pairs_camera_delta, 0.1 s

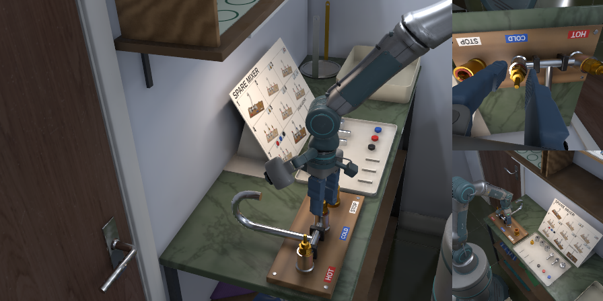R 220 140 1274, 3 86 51, -69 38 -61, 38. Base. Camera 924, -8 -83 -55

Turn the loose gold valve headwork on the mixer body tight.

position x=+9 y=+2 z=-4 rotation rx=-2.3 ry=-25.0 rz=-16.5 | base forward=+0 left=+0 turn_left=+0.0
